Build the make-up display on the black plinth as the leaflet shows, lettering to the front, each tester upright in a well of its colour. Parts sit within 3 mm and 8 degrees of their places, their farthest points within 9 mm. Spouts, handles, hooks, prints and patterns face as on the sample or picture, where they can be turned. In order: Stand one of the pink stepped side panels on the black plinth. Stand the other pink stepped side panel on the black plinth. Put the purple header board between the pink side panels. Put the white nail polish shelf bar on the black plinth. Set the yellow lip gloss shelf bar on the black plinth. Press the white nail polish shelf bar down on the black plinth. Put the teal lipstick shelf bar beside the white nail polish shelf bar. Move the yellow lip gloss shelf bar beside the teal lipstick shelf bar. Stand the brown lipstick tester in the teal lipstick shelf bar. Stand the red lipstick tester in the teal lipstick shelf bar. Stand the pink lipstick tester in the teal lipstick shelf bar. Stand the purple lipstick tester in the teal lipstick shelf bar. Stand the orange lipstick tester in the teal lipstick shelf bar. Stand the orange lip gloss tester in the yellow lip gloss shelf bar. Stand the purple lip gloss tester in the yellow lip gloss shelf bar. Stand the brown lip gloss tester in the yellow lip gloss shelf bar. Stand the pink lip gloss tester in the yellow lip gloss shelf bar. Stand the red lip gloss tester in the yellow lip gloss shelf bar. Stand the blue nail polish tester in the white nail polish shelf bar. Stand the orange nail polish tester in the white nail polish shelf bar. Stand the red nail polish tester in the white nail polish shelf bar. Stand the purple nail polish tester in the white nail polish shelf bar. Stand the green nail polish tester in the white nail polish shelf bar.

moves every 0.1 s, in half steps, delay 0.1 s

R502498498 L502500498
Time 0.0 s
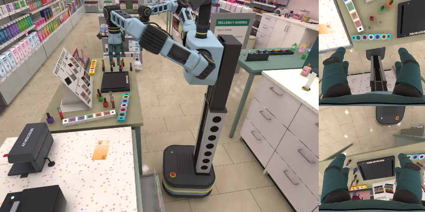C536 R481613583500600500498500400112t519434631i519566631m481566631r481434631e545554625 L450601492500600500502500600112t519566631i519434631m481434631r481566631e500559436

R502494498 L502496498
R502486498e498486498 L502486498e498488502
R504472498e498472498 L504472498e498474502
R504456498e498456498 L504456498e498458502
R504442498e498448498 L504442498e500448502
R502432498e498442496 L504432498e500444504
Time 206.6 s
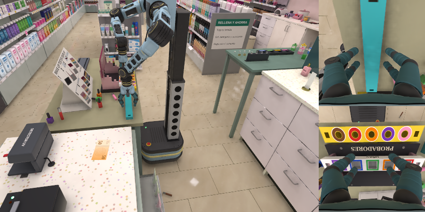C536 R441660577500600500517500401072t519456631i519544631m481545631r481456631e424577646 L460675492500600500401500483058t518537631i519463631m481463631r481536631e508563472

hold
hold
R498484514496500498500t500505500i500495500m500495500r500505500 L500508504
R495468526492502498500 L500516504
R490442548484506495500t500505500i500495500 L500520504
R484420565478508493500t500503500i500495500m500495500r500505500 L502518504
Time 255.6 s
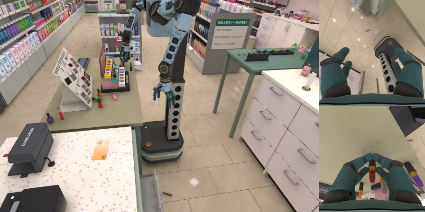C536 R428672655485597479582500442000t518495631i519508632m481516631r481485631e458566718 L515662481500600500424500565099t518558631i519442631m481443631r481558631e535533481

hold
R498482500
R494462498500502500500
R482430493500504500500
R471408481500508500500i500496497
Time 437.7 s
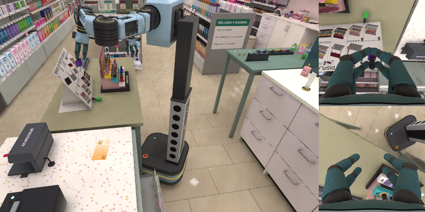C536 R449650638499600500563501422052t518466631i519534631m481534631r481466631e505555673 L401602500474596495519500402000t518505631i519492631m481487631r481514631e455554436

L573502634502498498500e403460575
L571500634502496498500e397460594
L569500632500496498500e398464610
L567500634e402470625
L565502636502498498500e413472639
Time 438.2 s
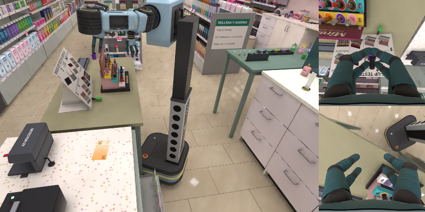C536 R449650638499600500563501422052t518466631i519534631m481534631r481466631e505555674 L414603527474596494522500402000t518505631i519492630m481487631r481514631e436548451

L565504638502496498500
L563504638
L563510638502496498500
L561516638
L557530636502496498500
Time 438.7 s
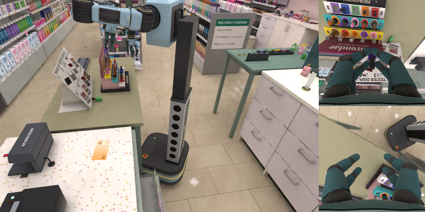C536 R449650639499600500563501422052t518466631i519534631m481534631r481466631e505555674 L426604555475597493525500403000t518505631i519492630m481487631r481514631e421543482

L553544632e497516650
L546560626502496500500
L540576619
L534592609504498500500
L527604597504498500500
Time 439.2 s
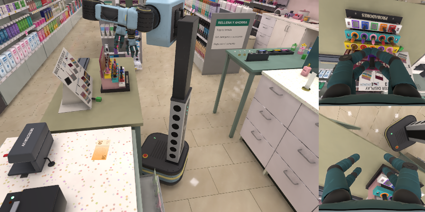C536 R449650639499600500563501422052t518466631i519534631m481534631r481466631e505555674 L435614581475597492527499404000t518505631i519492630m481487631r481514631e420547513

L519616585504496500500
L511624574
R502498496 L506624560
L502616548504498500500e538564551
L501600534e533552539
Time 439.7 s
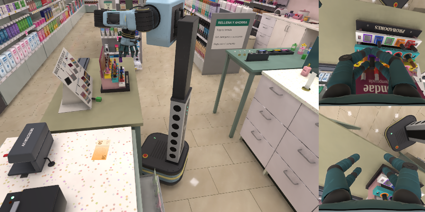C536 R449650639499600500563501422052t518466631i519534631m481534631r481466631e505555674 L437638597476597492530500405000t518505631i519492630m481487631r481514631e427561531

L501578524
L500550512502500500500
hold
hold
L502502498
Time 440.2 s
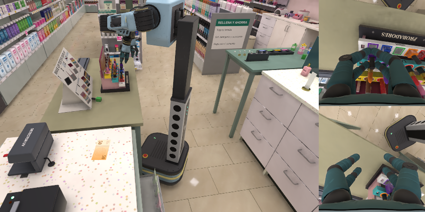C536 R449650639499600500563501422052t518466631i519534631m481534631r481466631e505555674 L436651602476597493531500405000t518505631i519492630m481487631r481514631e432569536

hold
hold
hold
L504508496
L504518496
L502528496
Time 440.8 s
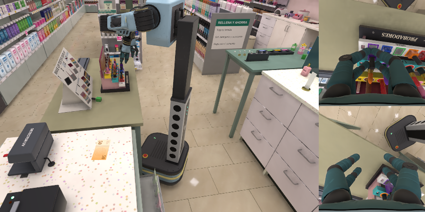C536 R449650639499600500563501422052t518466631i519534631m481534631r481466631e505555674 L436651602476597493530501405000t518505631i519492630m481487631r481514631e432569537

L502534496
L502530496
L502524496
L502514498
hold
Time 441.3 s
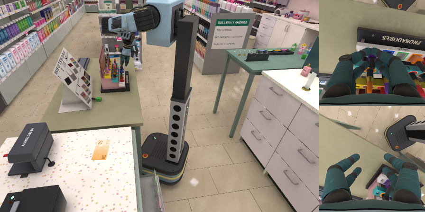C536 R449650639499600500563501422052t518466631i519534631m481534631r481466631e505555674 L437657601476597493531500405000t518505631i519492630m481487631r481514631e434573537

hold
hold
hold
hold
L500500494500498500500
hold
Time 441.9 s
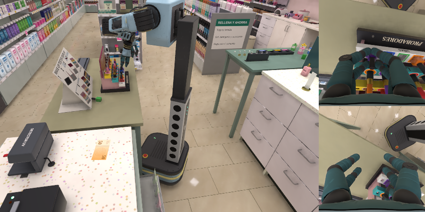C536 R449650639499600500563501422052t518466631i519534631m481534631r481466631e505555674 L437658601476597493530501405000t518505631i519492630m481487631r481514631e434573537

hold
hold
Lt500499499m500505498
L500498496t500503500i500500499m500503499r500497499
Lt500510501i500493501m500498500r500501500
Lt500514501i500489501m500495500r500504500
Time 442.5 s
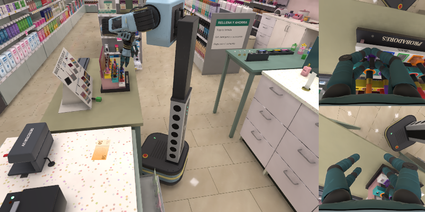C536 R449650639499600500563501422052t518466631i519534631m481534631r481466631e505555674 L436658601476597492531500405000t518506631i519491630m481487631r481514631e434573537

Lm500494500r500504500
L502496496r500504500
L502482498m500498500r500502500
L502462494t500505500i500494500m500495500r500506500
L499434480500504498500t500508500i500491500m500491500r500509500
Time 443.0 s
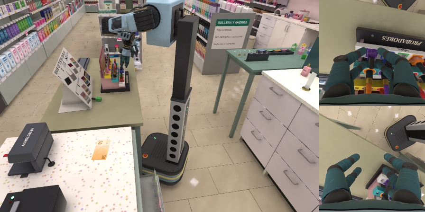C536 R449650639499600500563501422052t518466631i519534631m481534631r481466631e505555674 L436658601476597493531500405022t518519632i519481631m481481631r481518631e434573537

L495410460500506496500i500493500m500492500e459444459
L488400432500510494500e446434430
L483402409500512494500e443432408
L478408391498512492500e446438388
L476414381498512492500e456442381
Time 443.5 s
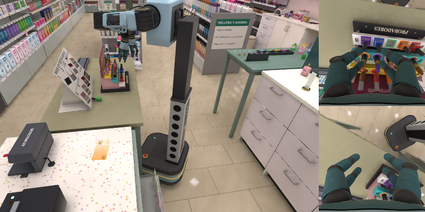C536 R449650639499600500563501422052t518466631i519534631m481534631r481466631e505555674 L435641593478597494526500404037t518527632i519473631m481473631r481527631e425562526

Re498504500 L476420375498512492500e466446371
L474424375498514492500e479450367
Re498498500 L472430371498514492500e491456356
L469434369498514492500e505462352
L467440367498514492500e519468349
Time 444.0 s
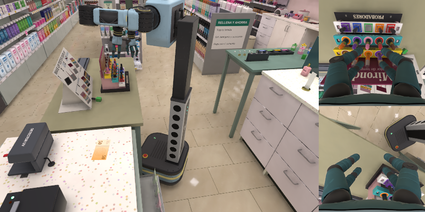C536 R449650639499600500563501422052t518466631i519534631m481534631r481466631e505556674 L429625568482598496517499401038t518527632i519473631m481473631r481527631e418551500

L465448363498512492500e535474347
L461454363498512492500
L461462361498512492500
L457476361498514492500
L457494363498514492500
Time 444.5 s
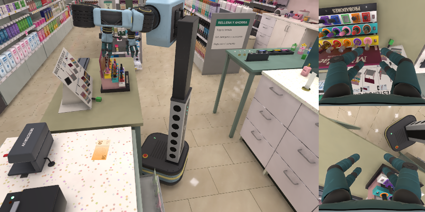C536 R449650638499600500563501422052t518466631i519534631m481534631r481466631e505555674 L421614539488599498507499400038t518527632i519473631m481473631r481527631e428547462

L456528373498514492500
L458562389498514492500
L461596409498514494500
L466618429500514494500
L472632447500514494500e504526496
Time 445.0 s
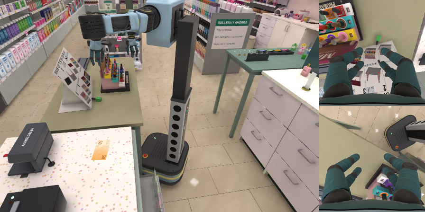C536 R449649638499600500563501422052t518466631i519534631m481534631r481466631e505555674 L413621518493600499497498400038t518527632i519473631m481473631r481527631e440552447

L477638461500514494500
L481642471500514494500
L483644477500514494500
L485634484502512496500
L490620488502510498500
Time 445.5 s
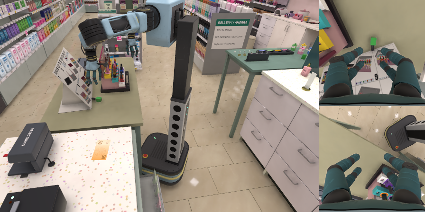C536 R449650638499600500563501422052t518466631i519534631m481534631r481466631e505555674 L407649510498600499488499401038t518527632i519473631m481473631r481527631e438559449

L492598492502508500500
L496578494e477526533
L498550498500504500500
hold
hold
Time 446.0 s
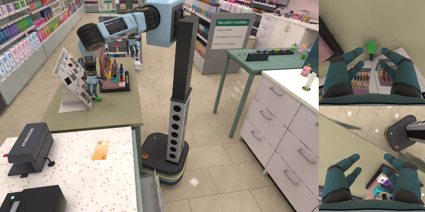C536 R449650638499600500563501422052t518466631i519534631m481534631r481466631e505555674 L405668508500600500482500402038t518527632i519473631m481473631r481527631e433565456

hold
hold
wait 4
L504498502
hold
hold
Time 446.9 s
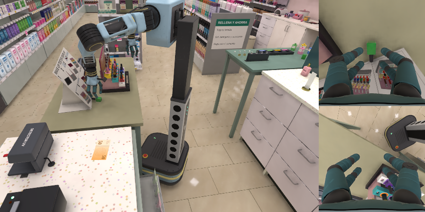C536 R449650638499600500563501422052t518466631i519534631m481534631r481466631e505555674 L405669509500600500482500402038t518527632i519473631m481473631r481527631e432565456

hold
L504502500
L508508500
L508520500
L506532500
L504540500
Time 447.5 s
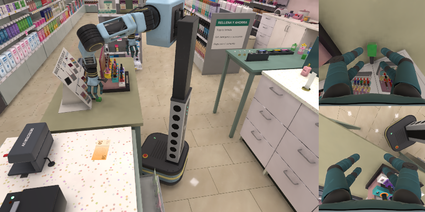C536 R449650638499600500563501422052t518466631i519534631m481534631r481466631e505555674 L406671509500600500482500402038t518527632i519473631m481473631r481527631e432566457

L502540500
L502532500
L502520500t500494500i500505500m500506500r500495500
L502510500
L502506500t500494500i500505500r500495500
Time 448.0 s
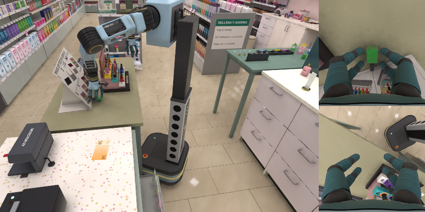C536 R449650638499600500563501422052t518466631i519534631m481534631r481466631e505555674 L406678509500600500482500402033t518525632i519475631m481475631r481526631e431569460

Lt500494500i500505500m500506500r500495500
Lt500494500i500505500m500506500r500495500
Lt500494500i500505500m500506500r500495500
Lt500499500i500501500m500506500r500495500
Lm500506500r500495500
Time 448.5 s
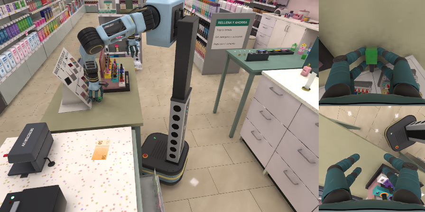C536 R449650638499600500563501422052t518466631i519534631m481534631r481466631e505555674 L406679509500600500482500402021t518517632i519480632m481484631r481518631e431570460

Lm500506500r500495500
Lt500499499m500501499r500495500
Lm500500499r500498500
Lt500493497i500509497m500509496r500493497
Lt500488496i500516494m500517493r500487494
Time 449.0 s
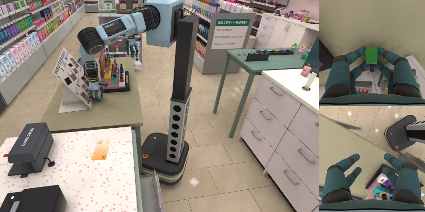C536 R449650638499600500563501422052t518466631i519534631m481534631r481466631e505555674 L406679509500600500482500402022t518518631i519480631m481485631r481514631e431570460

Lt500485494i500522491m500523490r500482491
Lt500486495m500521490
hold
Li500520492
Lt500487495
hold
L506492498
L510480498
L530474495500498500500
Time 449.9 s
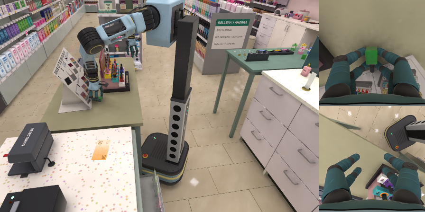C536 R449650638499600500563501422052t518466631i519534631m481534631r481466631e505555674 L406679509500600500482500402018t518516631i519481631m481488631r481513630e431570460

L558480490
L588488485500498500500
L609494480502496500500
L621498480
L625498480500496498500
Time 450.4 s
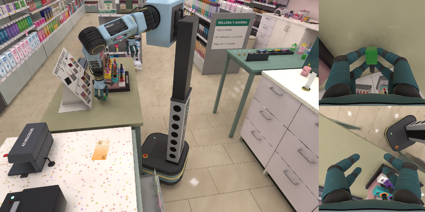C536 R449650638499600500563501422052t518466631i519534631m481534631r481466631e505555674 L418675507499600500483500401018t518516631i519481631m481488631r481513630e435568453

L621500480500496498500
L611504482
L588510487
L558518492500498500500
L530520495
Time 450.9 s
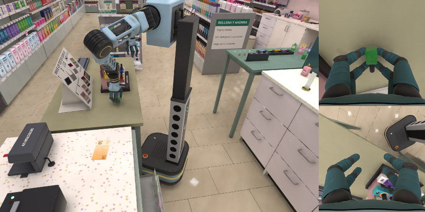C536 R449650638499600500563501422052t518466631i519534631m481534631r481466631e505555674 L442676503500600500486500401018t518516631i519481631m481488631r481513630e443570446

L514514498
hold
hold
hold
R502494496500494500500t500494500i500506500m500506500r500494500 L502500500t500490497i500516494m500515494r500486494
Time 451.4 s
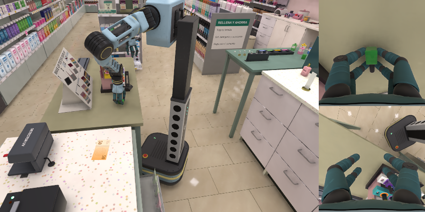C536 R449650638499600500563501422052t518466631i519534631m481534631r481466631e505555674 L444679502500600500486500401018t518516631i519481631m481488631r481513630e443571447

R498488490500488500500t500491500i500509500m500509500r500491500 L502502500t500497499i500505498m500505498r500495498
R493480482500476500500 Lt500501500i500499500m500499500r500501500e504504498
R491474474500468500500 Lt500503500i500497500m500497500r500503500
R489468470500460500500 Lt500505500i500495500m500495500r500505500
R489464466500456500500 Lt500511500i500489500m500485500r500514500
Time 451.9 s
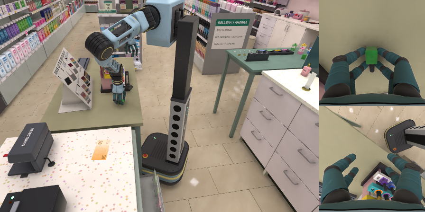C536 R448646635499600500573501432069t518457631i519542631m481542631r481458631e504554673 L444679502500600500486500401023t518519631i519479631m481485631r481515631e443571447

R487462464500452500500 Lt500508500i500492500m500487500r500512500
R487460464500452500500 L500498500i500497500m500491500r500508500
R487460464500452500500 L500492500500500494500
R487460464500452498500 L496484500500500488500
R487460464500452500500 L494482500497498476500
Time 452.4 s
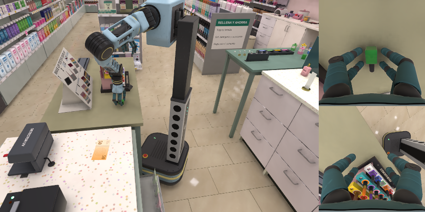C536 R445639628499600500591501459069t518457631i519542631m481542631r481458631e500551672 L444678502501600500486500401039t518527631i519472631m481473631r481527631e444571446

R487462464500452500500e476478487 L490484500495498466500
R487464466500454500500 L488488502495498458500
R487466468500456500500 L486490502494498452500
R491472474500466498500 L484490503494498450500
R495478482500474500500 L484490505496496450500t500495500i500505500m500506500r500495500
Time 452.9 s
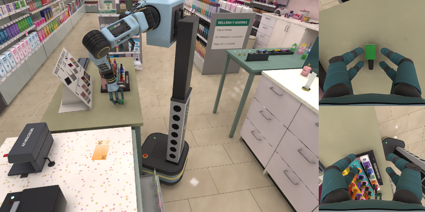C536 R441631621500600500600500491069t518457631i519542631m481542631r481458631e495547669 L442676502527596496487500401038t518527631i519473631m481473631r481527631e440570449

R500486490 L486490504496496450500
L486490506496496450500t500495500i500505500
L488490504494498450500i500504499m500504499r500497499
R502500500 L490490506494498454500t500494498i500510497m500510497r500490497
L492492504497498462500t500497499i500504499m500505499r500496499
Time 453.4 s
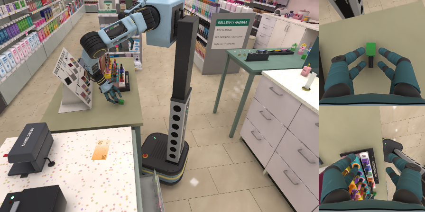C536 R441629620500600500600500500069t518457631i519542631m481542631r481458631e494546668 L440674502559581494490500401027t518522631i519478631m481479631r481522630e434574458

L494494502497498474500t500494498i500510497m500510497r500491498
L498498500499498484500t500502502i500496502m500495502r500504502
L500498500
L502500500500500498500t500504501i500494502m500493502
hold
